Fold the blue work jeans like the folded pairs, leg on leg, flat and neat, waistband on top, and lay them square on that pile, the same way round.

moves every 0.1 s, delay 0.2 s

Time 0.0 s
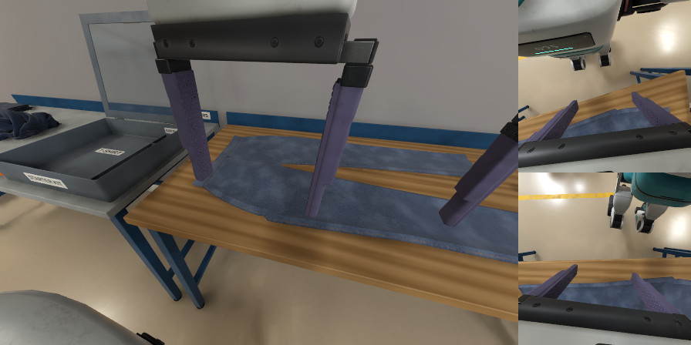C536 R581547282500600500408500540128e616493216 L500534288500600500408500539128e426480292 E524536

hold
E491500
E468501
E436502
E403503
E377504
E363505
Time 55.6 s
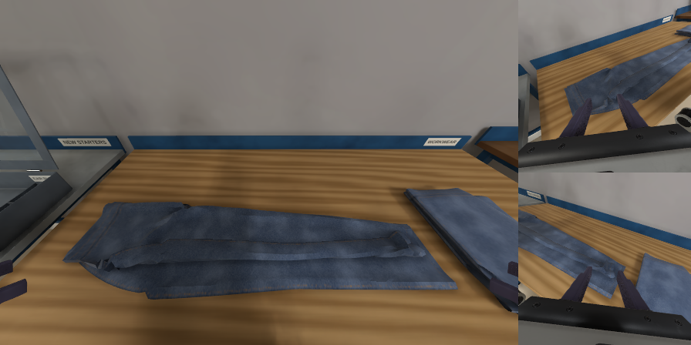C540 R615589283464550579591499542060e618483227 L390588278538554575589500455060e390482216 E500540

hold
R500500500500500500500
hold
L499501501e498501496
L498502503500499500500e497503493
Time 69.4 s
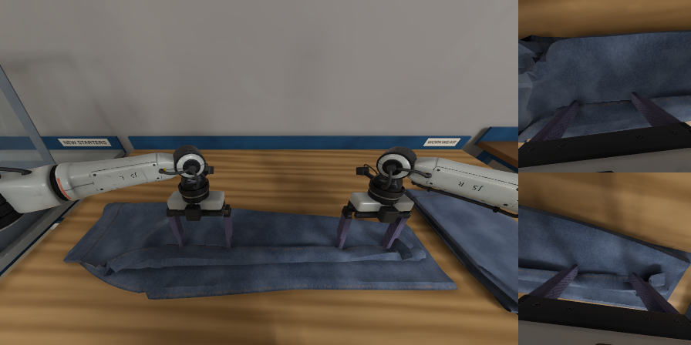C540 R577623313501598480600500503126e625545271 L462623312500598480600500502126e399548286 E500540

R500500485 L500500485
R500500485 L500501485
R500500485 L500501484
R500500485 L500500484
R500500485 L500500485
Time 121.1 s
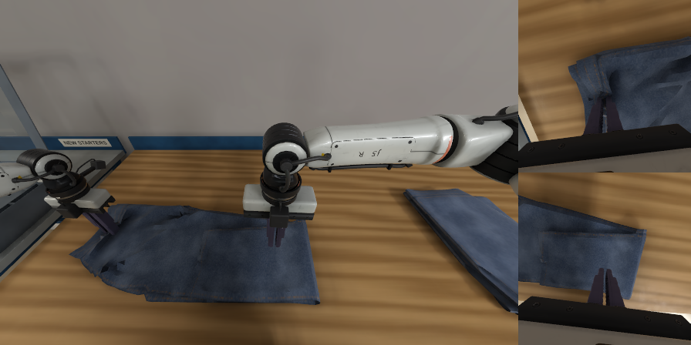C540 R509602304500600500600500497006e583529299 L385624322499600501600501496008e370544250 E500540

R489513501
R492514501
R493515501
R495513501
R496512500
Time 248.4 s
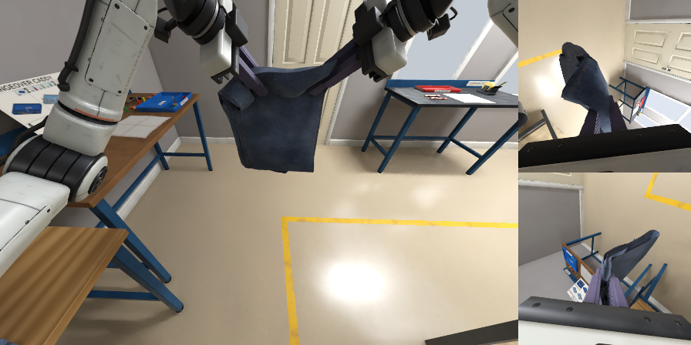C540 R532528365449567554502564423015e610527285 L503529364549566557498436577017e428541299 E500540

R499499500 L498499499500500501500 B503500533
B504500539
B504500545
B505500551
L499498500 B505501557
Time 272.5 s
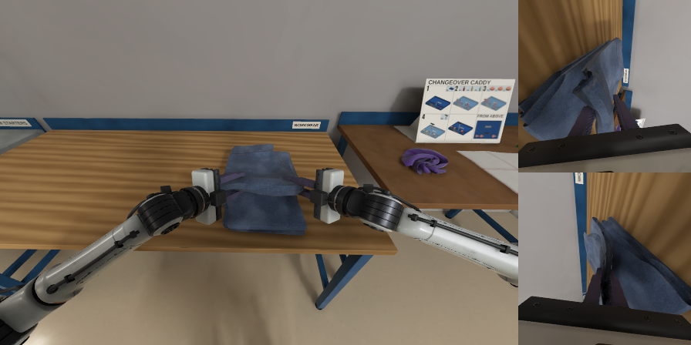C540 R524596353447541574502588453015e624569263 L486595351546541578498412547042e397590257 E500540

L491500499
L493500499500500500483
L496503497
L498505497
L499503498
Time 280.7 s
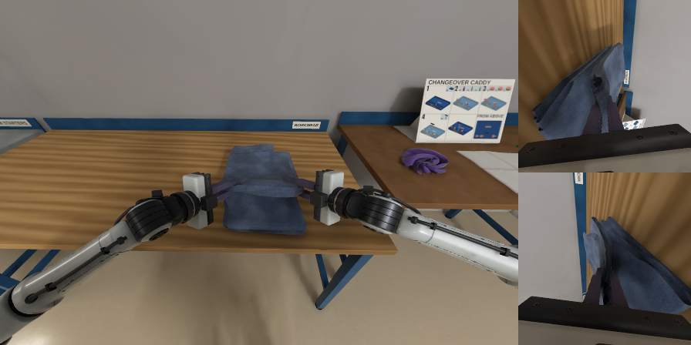C540 R524597352447541574502588453015e624569262 L481597350547541579499412547011e392589253 E500540

R502503494503500500500 L500505496502499500500
R502504494 L500505495502500500500
R502505493503500500500 L500506494502500501500
R502506493504500500500 L500506494503500501500
R503506493504500500500 L501507494503500500500
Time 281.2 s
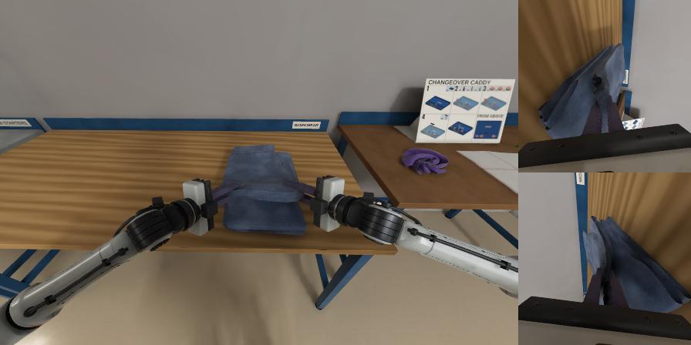C540 R524599350447538576502590456015e624572259 L482600347547538580498410544011e392591249 E500540

R502506492504500500500 L500507495503500500500
R502507492504500500500 L500507495504500500500
R502507492504500500500 L500508494504500500500
R502507493504500500500 L500508494503500501500
R502507494504500500500 L501507495503500501500
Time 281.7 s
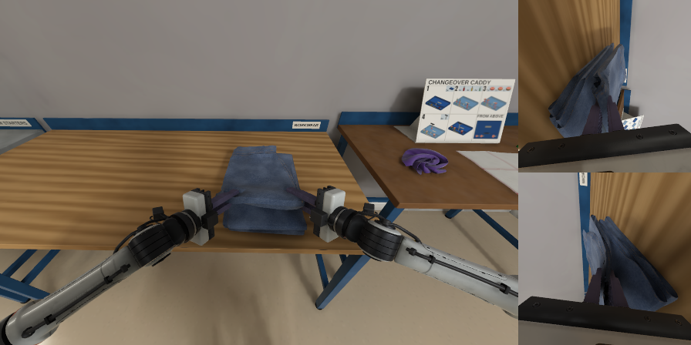C540 R525603347447533578501592461015e624577254 L482604344547534582499408539011e392594243 E500540

R503507495503500500500 L501506496503500500500
R502505494503500500500 L500506497503500500500
R502505495503500500500 L500506497503500500500
R501505496503500500500 L500505497
R501504496 L500506498501500501500
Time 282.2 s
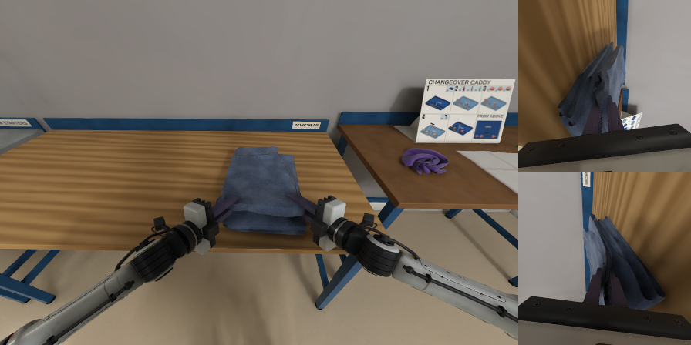C540 R525607344447529580501594467015e623582249 L482607342547529583499406533011e394597237 E500540

R501505496501500500500 L500506498
R501505496 L499505498500500501500
R501506496500499499500 L499506498500500501500
hold
R502505496
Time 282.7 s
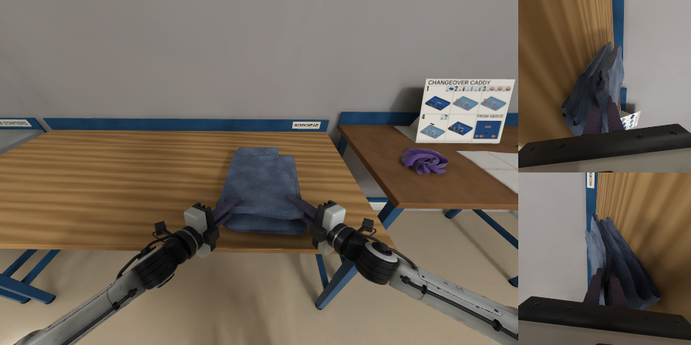C540 R525608344448525582500596471014e622585246 L483608341548525584499404529011e395599234 E500540

R502505496499500500500
hold
hold
hold
hold
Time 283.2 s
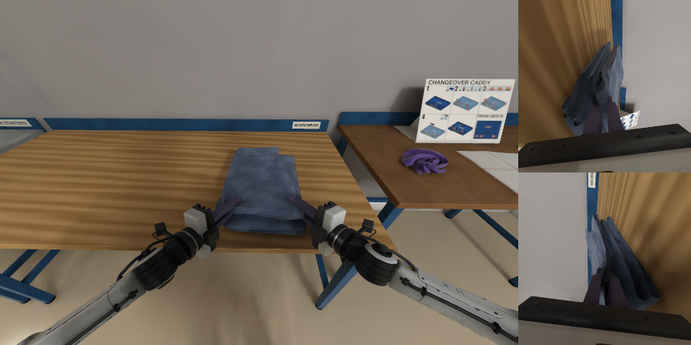C540 R525608343447524582500596472014e622585245 L483608341548524584499404528011e395599234 E500540

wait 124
R501505495 L499505497
R501505493 L499505495
R501505491 L499505493
R502505491 L500505493
L500505495
hold
hold
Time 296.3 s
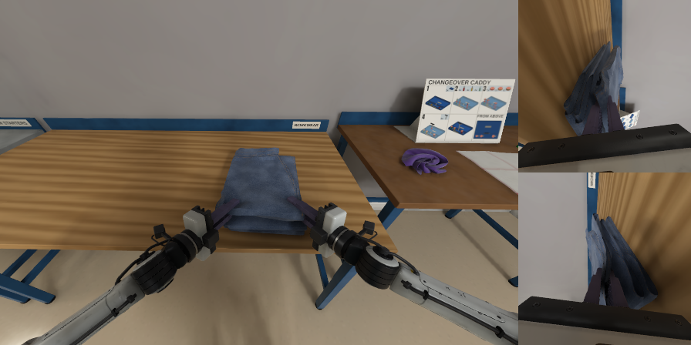C540 R525608342448524582500596472014e622585244 L483608340547524585499404527011e395600232 E500540

L499505497498500500500
hold
hold
hold
R501504496499500499520 L500504498498500501523
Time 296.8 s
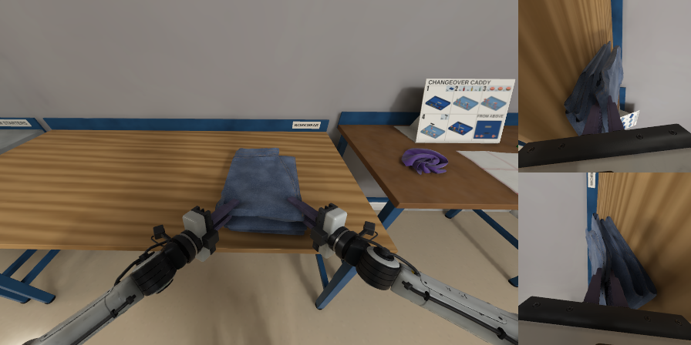C540 R525608342447524582500596472014e622585244 L483608339548524585499404528011e395599232 E500540

R501503496498500500500 L500503497
R501502496 L500502497
R501501496 L499504497
hold
hold
R503509493 L498510494
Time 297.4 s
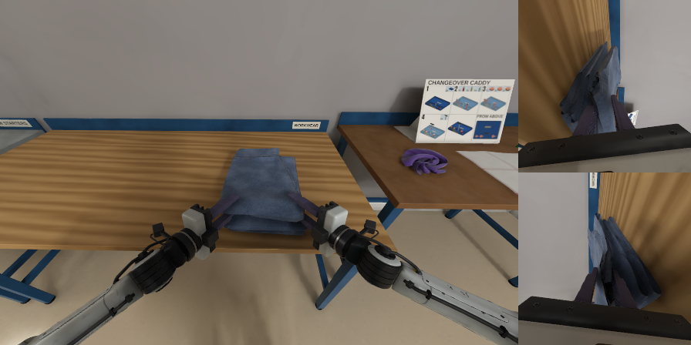C540 R525606342448523582500596473033e622585244 L483606340548523585499404526032e395599233 E500540

R504509491 L497510492
R506509489 L495510489
R507509487 L494510487
R508509485 L493510485
R510509483 L492510484
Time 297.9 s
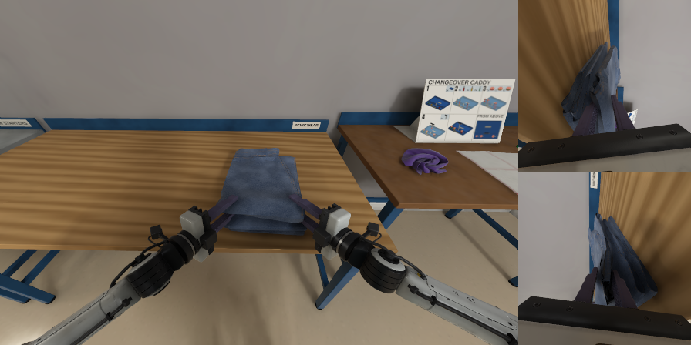C540 R526606340447522582499596473033e623585242 L482606338548522585499403526032e395599231 E500540

R512509481 L490510482
R513509479 L489510480
R514509477e514482487 L488510478
R514509476 L487510477
R515509477 L487509477
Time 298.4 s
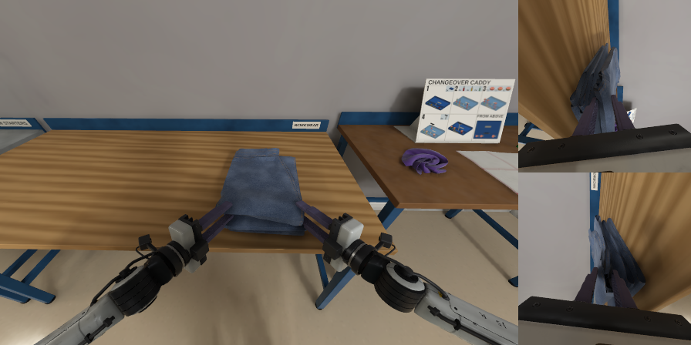C540 R531606333447521582499597474033e627582235 L478606331548521585498403525032e391597224 E500540

R515508477 L487509478
R514508478 L488509479
R512508479 L491501482
R511504482 L493500486
R508501486 L493500489
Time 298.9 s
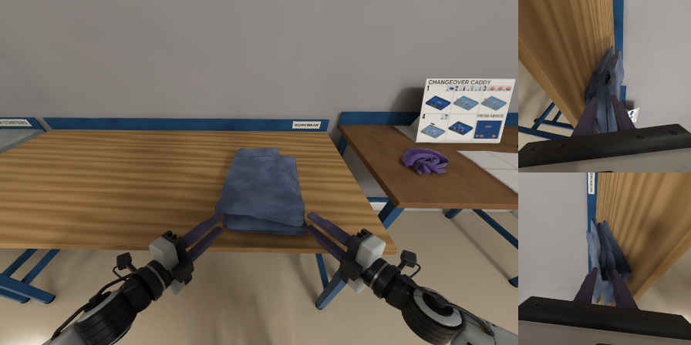C540 R538607322447524582500596472034e632574226 L472608321548525584499404529034e386591213 E500540

R507501490 L494501491
R506501492 L495501492
R504501493 L496500494
R503500494 L497500495
hold
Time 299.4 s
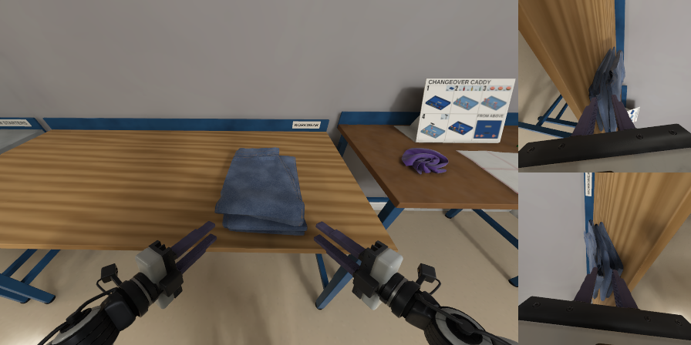C540 R542608315447525581500596470034e635567220 L469608315548526584500404530034e384586206 E500540

L500501499
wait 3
L500500500
hold
hold
L497500503
L494500506
L493500510
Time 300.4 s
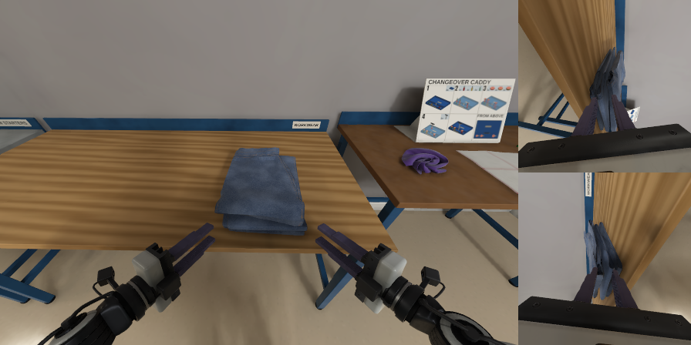C540 R542608314448525581500596470034e636565219 L468608314547526584500404529034e383585204 E500540

L492499512
L491499514
L491499517500500500508
L494500519
L499500520
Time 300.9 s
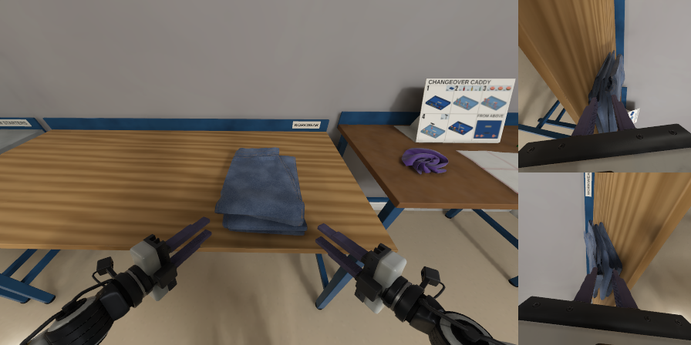C540 R542608314448525581500596470034e636566219 L464608319548526584500404529034e381583208 E500540

L503500520
L506499520
L508499518
L509500516
L509500513
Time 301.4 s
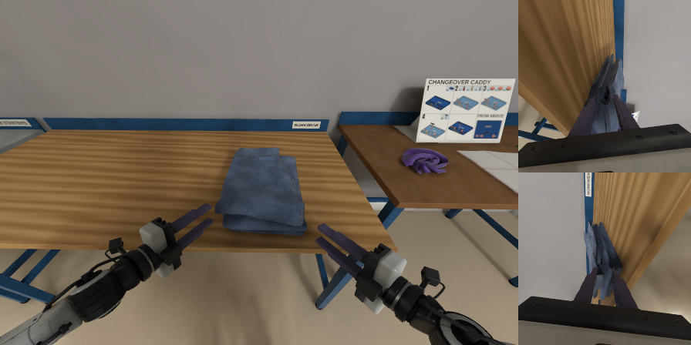C540 R542608314448525581500596470034e636566219 L464607330548526584499404529042e380584219 E500540

L509500510
L509500507
L507500505
L505500504
hold
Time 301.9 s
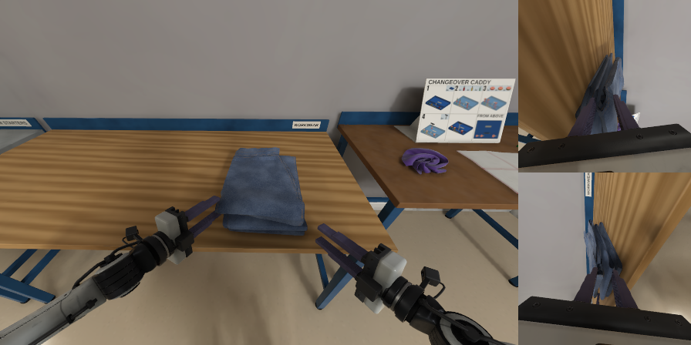C540 R542608314448525581500596470034e636566219 L468607337547526584500404530042e383588228 E500540

L503500502
hold
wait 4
L501499500
L500498499
L500497499501500499500
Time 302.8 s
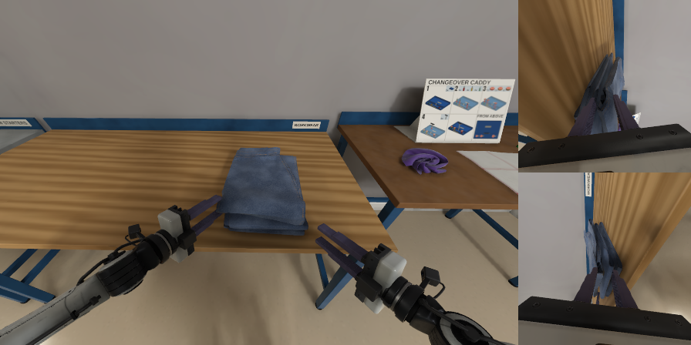C540 R542608314448525581500596470034e636566219 L469607338547527584500405530042e383588229 E500540

L500494498
L499492499
L500492500
L502494502
L504497503
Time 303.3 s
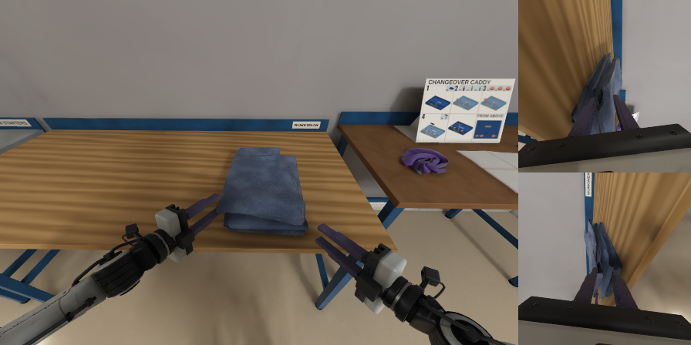C540 R542608314448525581500596470034e636566219 L469605337547525584499404529042e383587228 E500540

L507499504
L510500505
L511500505
L510500504
L508500503
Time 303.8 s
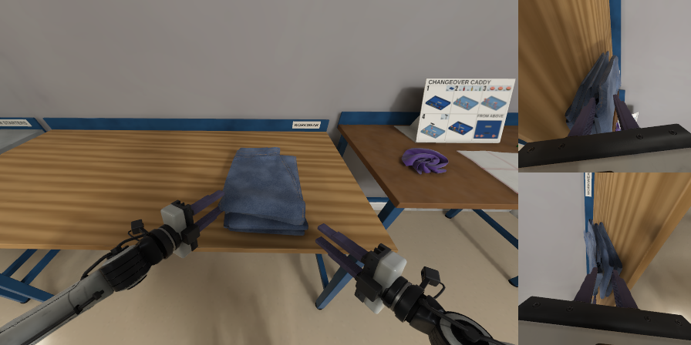C540 R542608314448525581500596470034e636566219 L472603339547525584499404529042e384589232 E500540

L506500503
L504500502
hold
hold
hold
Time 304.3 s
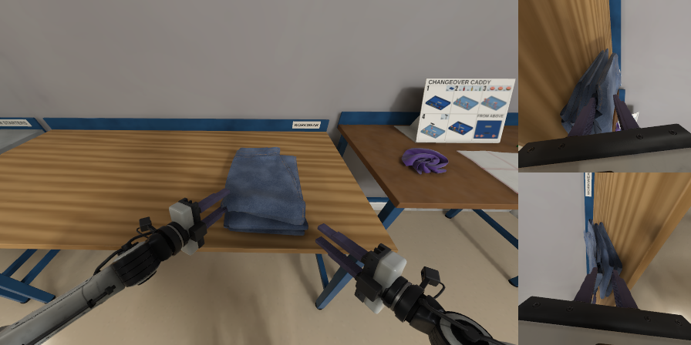C540 R542608314448525581500596470034e636566219 L476603341547525584499404529042e387592235 E500540

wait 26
L498500499
L496500498
L493500496
L491500495
L490500495
L490500495
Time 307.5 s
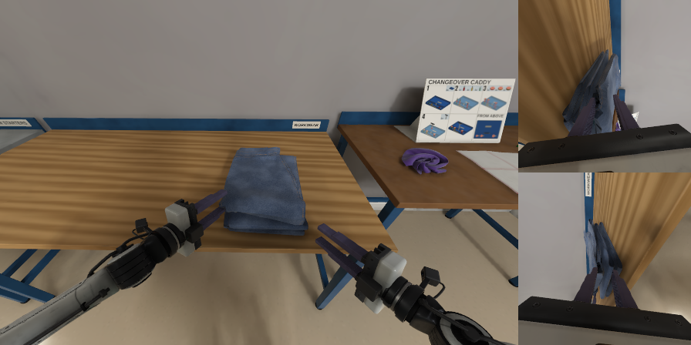C540 R542608314448525581500596470034e636566219 L473603339548525584499404529042e386590233 E500540

L492500495
L494500497
hold
hold
L500500500
